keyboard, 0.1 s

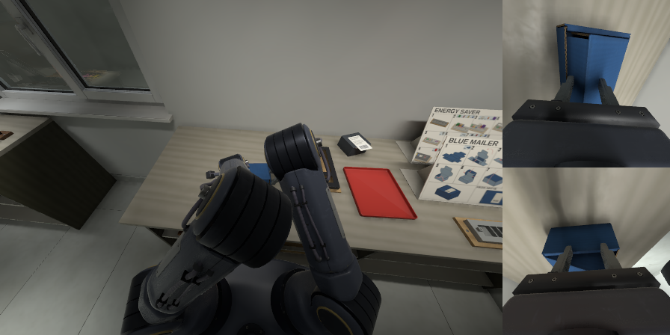R 100 621 464, -40 92 0, 1 0 -100, 54. L -56 587 422, 0 90 44, -1 -44 90, 48. Base. Head 0 50. Camera 1515, 0 77 64, 100 0 0

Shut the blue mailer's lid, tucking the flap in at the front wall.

L> f3 s2 k3 z7
